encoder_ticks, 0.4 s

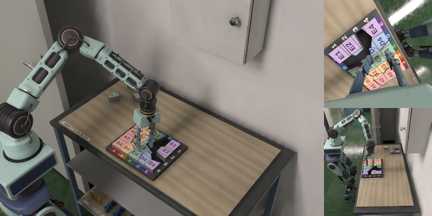R joints -5 58 -56 99 49 62 42, 421 -266 904, -14 5 -99, -92 35 15, 50. Torso joints 408. Base. Camera -402 -1083 2094, 58 50 -65, 63 -77 -3
1989,2703,1415,3173,2605,2752,2521,50,408,0,0,2048

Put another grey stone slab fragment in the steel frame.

1892,2695,1435,3143,2592,2735,2488,60,408,0,0,2048
